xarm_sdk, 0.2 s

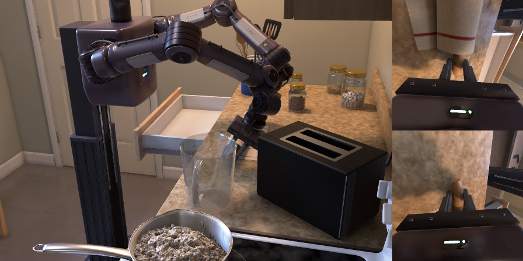R 465 -162 946, -51 2 -86, -86 3 51, 24. L 481 193 952, -51 3 -86, -86 3 51, 24. Base. Camera 695 -1361 1559, -25 88 -40, 96 26 -4
right.set_servo_cartesian([465.4, -162.5, 945.6, 149.6, 0.0, -91.9])
right.set_gripper_position(184)
left.set_servo_cartesian([480.6, 193.2, 952.3, 149.5, 0.3, -92.4])
left.set_gripper_position(185)
base.move(0.0, 0.0, 0.0)

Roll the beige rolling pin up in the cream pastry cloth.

right.set_servo_cartesian([465.5, -161.9, 945.8, 149.6, -0.1, -91.9])
right.set_gripper_position(300)
left.set_servo_cartesian([480.6, 193.0, 952.2, 149.5, 0.1, -92.3])
left.set_gripper_position(301)
base.move(-0.1, 0.0, 0.0)
